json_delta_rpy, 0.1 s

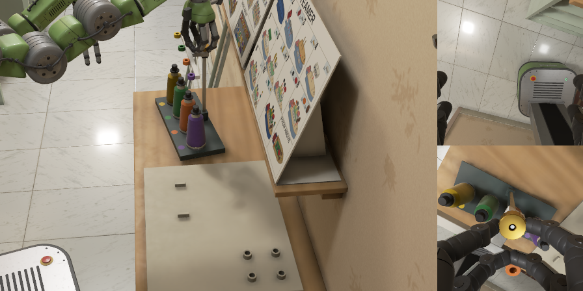R 681 -71 283, 0 0 -100, 40 -92 0, 20, tips 18 -15 146, 18 21 147, -18 5 142, -18 -5 142. L 427 310 127, 0 0 -100, 0 -100 0, 126, tips 18 74 147, 18 -74 147, -18 -74 147, -18 74 147. Base. Camera 123 -1537 1144, 31 73 -61, 92 -38 1

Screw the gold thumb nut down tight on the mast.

{"right": {"rotation": {"roll": 0.0, "pitch": 0.1, "yaw": -2.1}, "grip": 0.04, "thumb": {"thumb_x": -0.2, "thumb_y": -0.6, "thumb_z": 1.6}, "index": {"index_x": 0.0, "index_y": 0.0, "index_z": -0.9}}}
